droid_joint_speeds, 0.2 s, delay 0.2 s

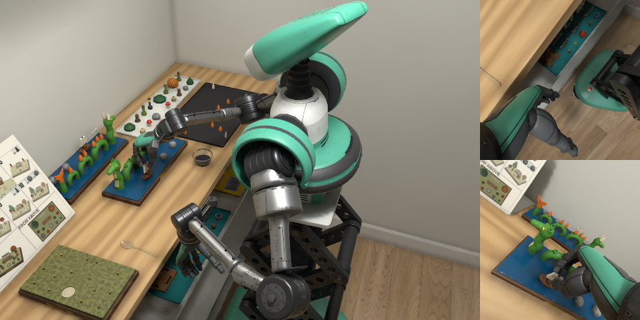R joints 52 16 -61 102 12 -92 62, 510 23 82, 8 -1 -100, 100 -1 8, 10, tips 15 34 124, 24 59 125, 6 60 125, -10 42 61, -22 40 55. L joints -34 45 9 140 45 -95 13, 181 268 -28, -61 10 -78, -74 26 61, 96, tips 15 12 123, 21 -106 124, 4 -106 125, -13 -107 122, -28 -104 102. Torso joints 291. Base. Camera -190 1032 1035, 27 -74 -62, -94 -35 1

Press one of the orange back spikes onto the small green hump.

[0.05, -0.03, 0.05, 0.02, 0.04, -0.09, -0.04, 0.89, 0.000, 0.000, 0.000, 0.000, 0.000, 0.000, 0.000, 0.000, 0.000, 0.000, 0.000, 0.005, 0.000, 0.000, 0.000, 0.00, 0.00, 0.00, 0.00, 0.00, 0.00, 0.00, 0.00, 0.000, 0.000, 0.000, 0.000, 0.000, 0.000, 0.000, 0.000, 0.000, 0.000, 0.000, 0.000, 0.000, 0.000, 0.000, -0.001, 0.000, 0.000, 0.00]
